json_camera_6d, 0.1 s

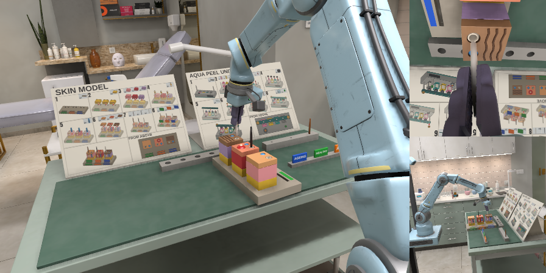R 88 -47 828, -7 86 51, -78 27 -57, 5. Camera 409, -7 -94 -34
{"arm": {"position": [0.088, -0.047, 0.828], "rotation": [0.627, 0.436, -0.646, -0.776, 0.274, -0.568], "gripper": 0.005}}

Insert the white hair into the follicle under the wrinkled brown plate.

{"arm": {"position": [0.089, -0.046, 0.828], "rotation": [0.627, 0.436, -0.646, -0.776, 0.274, -0.569], "gripper": 0.000}}
